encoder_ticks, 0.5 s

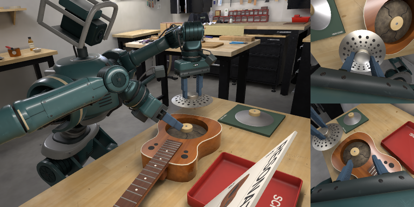R joints -42 105 64 131 -80 55 16, 418 -197 110, 53 46 -71, 67 -75 2, 58. L joints 114 13 -90 82 -67 99 19, 443 4 115, 0 0 -100, -79 -62 1, 44. Torso joints 248. Base. Camera 561 -736 410, -30 87 -40, 95 30 -7
1569,3244,2775,3539,1138,2670,2228,58,3350,2193,1026,2979,1289,3170,2263,44,248,0,0,2048

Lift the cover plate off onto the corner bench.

1495,3329,2807,3472,1220,2620,2100,60,3268,2267,1078,3044,1209,3196,1615,34,249,0,0,2048
